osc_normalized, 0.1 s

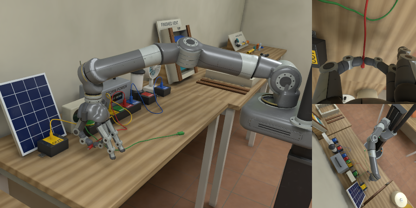R 583 512 62, -6 5 -100, -97 -22 5, 2, tips 0 -16 157, 30 103 174, 0 10 159, -30 95 176. Base. Camera -93 1257 646, 46 -81 -37, -85 -52 9

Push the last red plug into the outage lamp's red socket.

[0.009, -0.038, 0.132, 0.001, -0.002, 0.027, 1.00, 0.000, 0.000, 0.000, 0.000, 0.000, 0.000, 0.000, 0.000, 0.000, 0.000, 0.000, 0.000, 0.000, 0.000, 0.000]
